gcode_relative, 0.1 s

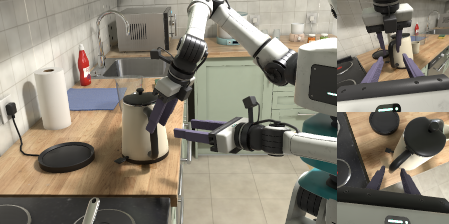R 412 -417 158, 14 -44 -89, -96 -27 -2, 51. L 389 -313 169, 14 -98 -14, -99 -14 0, 64. Camera 1014 346 572, -60 -71 -36, -75 66 -4

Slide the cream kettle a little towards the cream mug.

T1 G91 G1 X1.7 Y-2.7 Z-6.8 A-0.4 B-0.3 C1.8 S51.0
